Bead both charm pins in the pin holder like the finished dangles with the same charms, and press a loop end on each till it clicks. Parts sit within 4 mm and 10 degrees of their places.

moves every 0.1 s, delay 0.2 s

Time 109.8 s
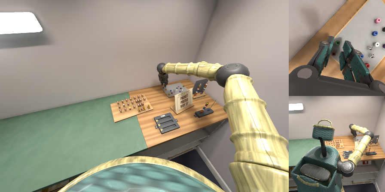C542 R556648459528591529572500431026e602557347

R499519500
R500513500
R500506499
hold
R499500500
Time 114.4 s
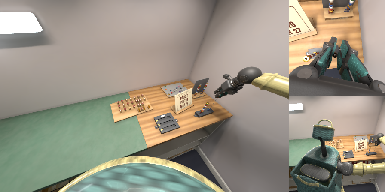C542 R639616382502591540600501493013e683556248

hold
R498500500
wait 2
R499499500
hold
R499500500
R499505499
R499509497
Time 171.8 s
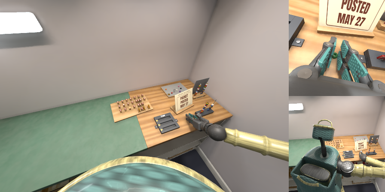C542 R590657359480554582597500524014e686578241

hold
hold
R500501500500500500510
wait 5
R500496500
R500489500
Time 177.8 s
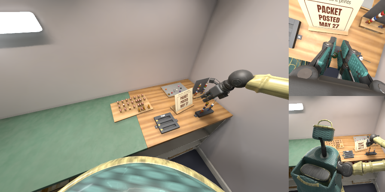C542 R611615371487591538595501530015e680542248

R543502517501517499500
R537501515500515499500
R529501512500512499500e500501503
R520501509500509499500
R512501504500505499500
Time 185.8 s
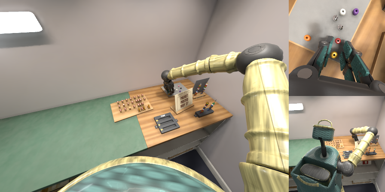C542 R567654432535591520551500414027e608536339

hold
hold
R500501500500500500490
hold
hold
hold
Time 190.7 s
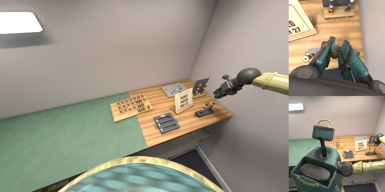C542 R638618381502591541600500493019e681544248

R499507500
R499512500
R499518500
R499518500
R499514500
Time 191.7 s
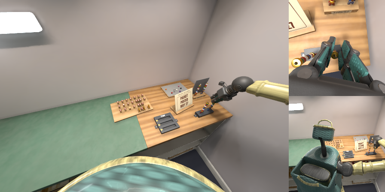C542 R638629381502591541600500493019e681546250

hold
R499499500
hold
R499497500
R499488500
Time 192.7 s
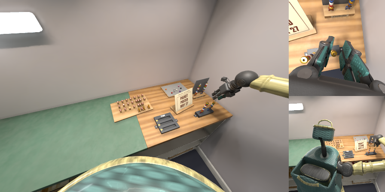C542 R637619381504591541600500491025e681544249

R480478518499518500500
R478479519499519500500
R478479519500519500500
R479480519501519499500
R478483519500519499500
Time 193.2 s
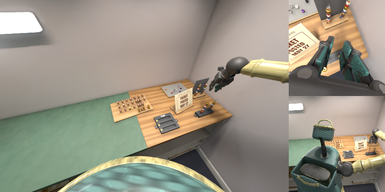C542 R628606390515592537592500462025e673531261

R477487520500519500500
R476492520500519500500
R476496520500519500500
R476500521500519500500
R475504521500519500500
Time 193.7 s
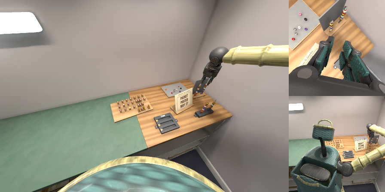C542 R617599401528592529573500432025e659517280

R474506521500519500500
R474506521501519499500
R474506521501519499500
R473507521500518500500
R473507522500518500500
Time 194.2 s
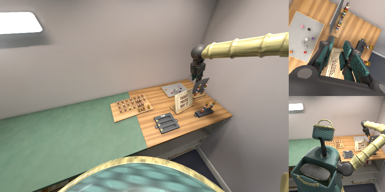C542 R603602412537591518544500410025e641511301

R474507521500519500500
R474506521501519500500
R474507520501519500500
R475510519500519500500
R477512517500519500500
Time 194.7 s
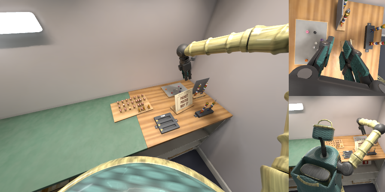C542 R589606424540591504510500400025e622513320

R481516514501518500500
R484519511501518500500
R486523509500519499500
R488528507500519499500
R492533504500518500500
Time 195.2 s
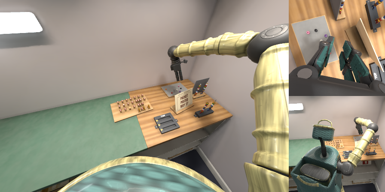C542 R579614432539591489474500403025e606522334

R496535501501518500500
R498537499501519500500
R498539498500519500500
R499538498500518500500
R499535498501516500500
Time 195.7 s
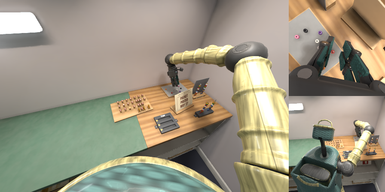C542 R575631433534591477445500417025e598535343

R499526499501512500500
R499517499500508500500
R499508499500504500500
R499502500
hold
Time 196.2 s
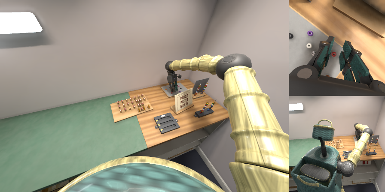C542 R575647433527591469425500434025e597547347

hold
R499509500
R498518500
R498520500
R499514500
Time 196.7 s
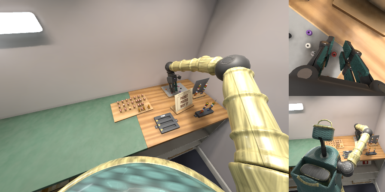C542 R575650433527591469424500435025e597549347

R500506500
hold
hold
hold
R500500500500500500488
hold
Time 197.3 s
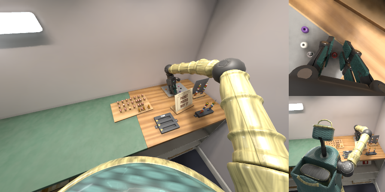C542 R574655433527591469424500435025e596553348

hold
hold
R500494499
R500483499
R500468500500497500500
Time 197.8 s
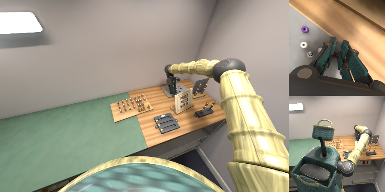C542 R575655433527591469424500435015e596553348

R500455501500492500500
R500449501500487500500
R501445501500485500500
R503447500500484500500
R506450498500484500500e507466485
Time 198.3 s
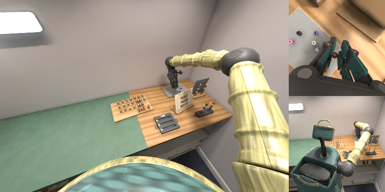C542 R575634433531591473434500425015e598541345

R508458495499484500500e508469484
R511468492499485500500
R513477491500485500500
R515483490500484500500
R517486487499482500500
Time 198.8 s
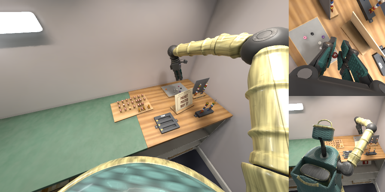C542 R579612431537591483459500409015e603524336

R519488486499481500500
R521491485500482500500
R522493483500482500500
R523493482500481500500
R523493482500481500500
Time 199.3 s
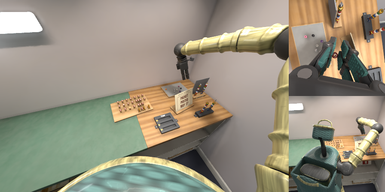C542 R589606423541591497492500400015e616516325

R523493482500482500500
R523494482499482500500
R522494482499482500500
R522494482500482500500
R522494481500481500500
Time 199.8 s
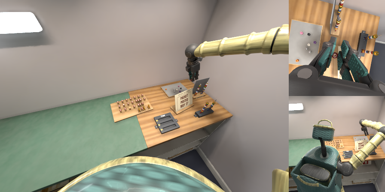C542 R602602414539591511528500404015e633512309

R522493481499481500500
R522494482499482500500
R521496483500482500500
R520500482500482500500
R520502482500481500500
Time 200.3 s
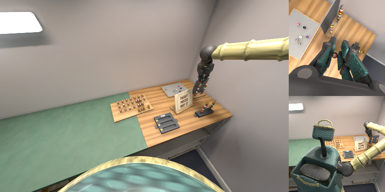C542 R613599405534591523556500417015e650513291

R520506483500481500500
R519509483499482500500
R518513483499482500500
R517515484500481500500
R517517484500481500500
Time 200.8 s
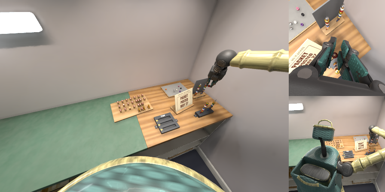C542 R625602394523591534583500445015e665521273

R517517484500481500500
R517517484500482500500
R516517484500482500500
R514515486500484501500
R510512489500488500500
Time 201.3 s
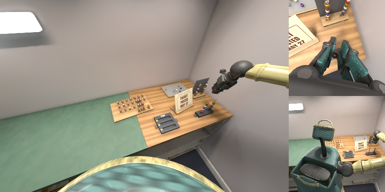C542 R633610387511591539596500474015e676534257

R506507494500493500500
R501503497500497500500
R499500499
R499499500
hold
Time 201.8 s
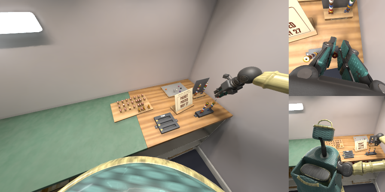C542 R638616382503591541600500493015e681543248

hold
R499505498
R499509496
R500510496
R500507498
R499505499
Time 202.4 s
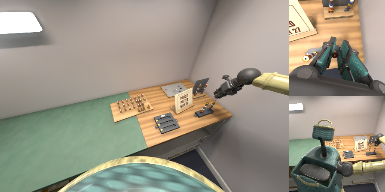C542 R638618381503591541600500492015e681544248

R498505500
R499509500
R500513500
R500514500
R499512500
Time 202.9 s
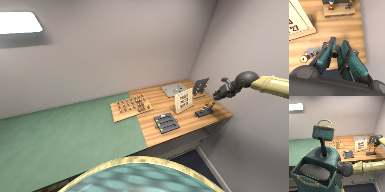C542 R638622380503591541600500493015e681545248

hold
R499501499
hold
hold
hold
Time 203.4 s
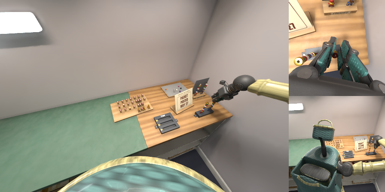C542 R638627380503591541600500493015e681546249

R499499500500500500509
R499499500
hold
hold
R499498500
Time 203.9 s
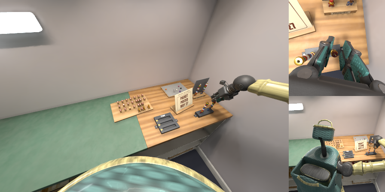C542 R638627380503591541600500492024e681546249

R499489500e501501497
R499477501e500498497
R496469505500503500500e496488504
R491465512500507499500e492480513
R485469521499513499500
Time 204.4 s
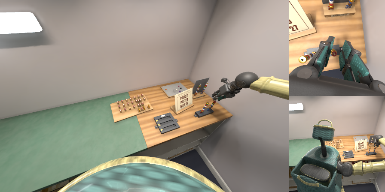C542 R638621381503591541600501492025e681546248

R481474527499517500500
R479476530500518500500
R479479530500519500500
R478484530500519500500
R477488532501519499500
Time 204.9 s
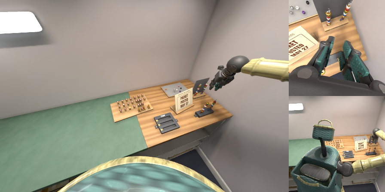C542 R630605393514592538594500465025e673530263

R476493533501519499500
R475497533500519500500
R475500533500518500500
R475501534500518500500
R475502534501519500500
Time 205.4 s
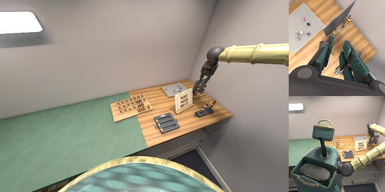C542 R618601411526592530575500434025e656517287

R474502534501519499500
R474502534501519499500
R475502534500519500500
R476504532500518500500
R477506529501518500500
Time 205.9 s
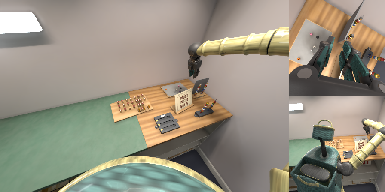C542 R604603430536591519547500412025e634515312

R479511525501519499500
R483516521501519499500
R486524517501518500500
R490531512501518500500
R494539506500518500500
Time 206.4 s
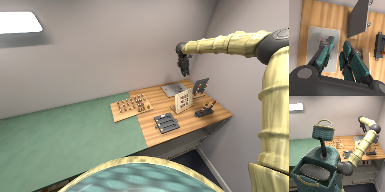C542 R594609444540591505514500401025e612522331

R497544501500519500500
R499547499501519499500
R499547498501518499500
R499543498500516500500
R499536498500514500500
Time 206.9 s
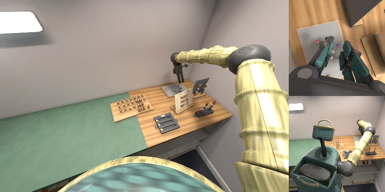C542 R591632446540591491478500402025e602538342

R499526498500510500500
R499517499501506500500
R500507499501503500500
R500502499
hold
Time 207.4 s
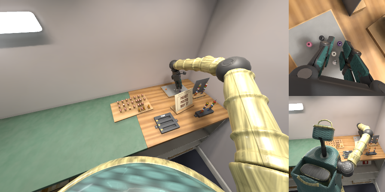C542 R591647445537591483459500409025e599550347

hold
R499509500
R499518501
R499519501
R500514500
hold
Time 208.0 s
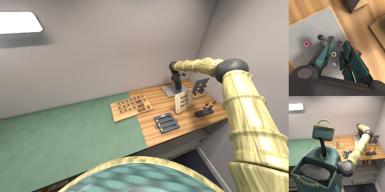C542 R591651445537591483459500409025e598553348

hold
R499499500
hold
hold
hold
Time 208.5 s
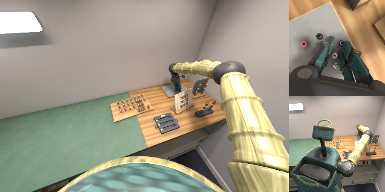C542 R591655445537591483459500409025e598555348

R500500500500500500488
hold
hold
hold
R499494500
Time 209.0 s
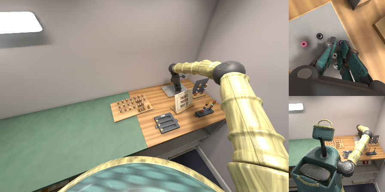C542 R591655445537591483459500409015e598556348

R499484500
R500471500500497500500
R501460500500491500500
R501453501500486500500
R500452502499483500500
R500453502499482500500
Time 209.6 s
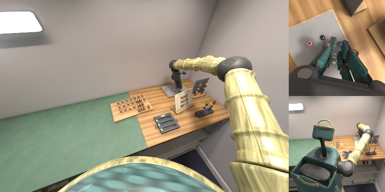C542 R591644446538591486465500406015e600548346

R500453502500482500500
R502454500500482500500
R504458496500482500500e514469482
R507465492500482500500
R510471487499482500500
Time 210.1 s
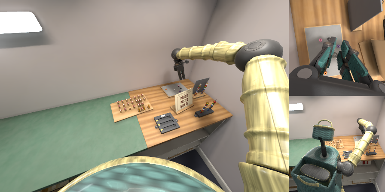C542 R591618446541591499497500400015e606531338

R514479483499482500500
R518485479500482500500
R520490474500482501500
R522493470500482501500
R524496468500482500500
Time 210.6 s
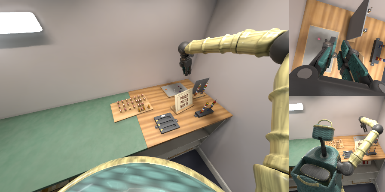C542 R598605439539591513532500405015e620519325

R525498467499482500500
R524498468499482500500
R523497468499482500500
R524497467499482500500
R524498467500482500500
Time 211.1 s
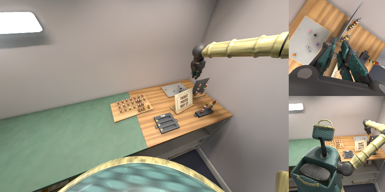C542 R610602422532591526562500421015e642515304

R523499468500482501500
R523502468499482500500
R522506469499482500500
R521510470500482500500
R520515470500482500500
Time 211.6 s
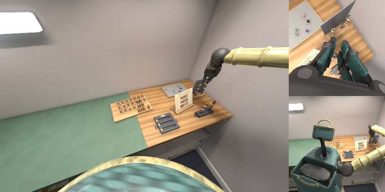C542 R623602404521591535585500447015e662521279

R519519471499482500500
R518520473499483500500
R516520476500485500500
R512516480500487500500
R509511486500491500500
